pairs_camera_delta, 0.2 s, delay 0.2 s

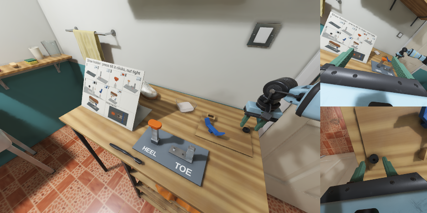R 427 93 541, 0 76 65, -92 -26 30, 50. L -360 35 232, 58 -46 67, 79 15 -59, 110. Base. Camera 467, 0 -77 -64

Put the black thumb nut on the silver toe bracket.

R: position x=+0 y=+20 z=+16 rotation rx=+0.1 ry=+0.0 rz=+0.1 | L: position x=+0 y=+0 z=+0 | base forward=+0 left=+0 turn_left=+0.0
